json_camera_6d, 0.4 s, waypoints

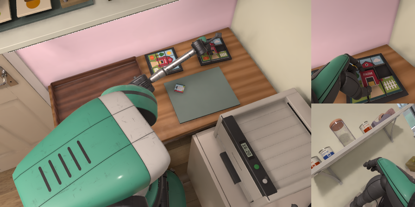R 416 298 623, 58 -65 49, 79 30 -53, 96, tips 15 -12 123, 21 106 124, 4 106 125, -13 107 122, -28 104 102. L 295 -297 1343, 56 29 78, 27 83 -49, 28, tips 15 -16 124, 16 -74 125, 7 -45 63, -10 -43 56, -22 -41 51. Base. Camera 1096, -7 -49 -87
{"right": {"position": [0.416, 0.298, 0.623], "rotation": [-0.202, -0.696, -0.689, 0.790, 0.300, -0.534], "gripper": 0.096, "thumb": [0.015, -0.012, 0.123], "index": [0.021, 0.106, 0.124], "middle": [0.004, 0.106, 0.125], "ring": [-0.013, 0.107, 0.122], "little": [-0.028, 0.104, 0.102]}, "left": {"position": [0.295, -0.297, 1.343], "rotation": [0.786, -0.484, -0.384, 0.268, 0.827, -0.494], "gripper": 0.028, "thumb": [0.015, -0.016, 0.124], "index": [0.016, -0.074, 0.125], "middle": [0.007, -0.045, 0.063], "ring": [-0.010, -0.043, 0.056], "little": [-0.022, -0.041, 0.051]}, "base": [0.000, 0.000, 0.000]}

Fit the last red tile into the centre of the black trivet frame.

{"right": {"position": [0.416, 0.298, 0.623], "rotation": [-0.199, -0.697, -0.689, 0.791, 0.301, -0.533], "gripper": 0.096, "thumb": [0.015, -0.012, 0.123], "index": [0.021, 0.106, 0.124], "middle": [0.004, 0.106, 0.125], "ring": [-0.013, 0.107, 0.122], "little": [-0.028, 0.104, 0.102]}, "left": {"position": [0.300, -0.320, 1.360], "rotation": [0.813, -0.434, -0.389, 0.210, 0.841, -0.499], "gripper": 0.013, "thumb": [0.016, -0.030, 0.122], "index": [0.017, -0.061, 0.123], "middle": [0.007, -0.045, 0.063], "ring": [-0.010, -0.043, 0.056], "little": [-0.021, -0.040, 0.052]}, "base": [0.000, 0.000, 0.000]}
